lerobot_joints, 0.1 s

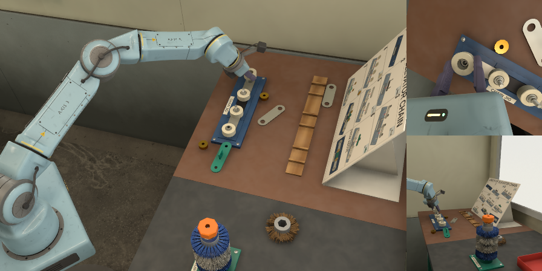R joints -31 68 -54 58 -114 -47 7, 829 102 58, 55 -11 -83, -19 -98 0, 38. Torso joints 493. Base. Camera 245 -832 1056, 26 61 -75, 87 -49 -10
{"j1.pos": -30.9, "j2.pos": 68.5, "j3.pos": -53.5, "j4.pos": 57.8, "j5.pos": -113.9, "j6.pos": -46.7, "j7.pos": 7.2, "grip.pos": 53, "t1.pos": 493.1, "forward.pos": 0.0, "left.pos": 0.0, "turn_left.pos": 0.0}

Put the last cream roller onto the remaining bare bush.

{"j1.pos": -30.9, "j2.pos": 68.9, "j3.pos": -53.3, "j4.pos": 58.1, "j5.pos": -113.7, "j6.pos": -46.1, "j7.pos": 6.8, "grip.pos": 40, "t1.pos": 493.1, "forward.pos": 0.0, "left.pos": 0.0, "turn_left.pos": 0.0}
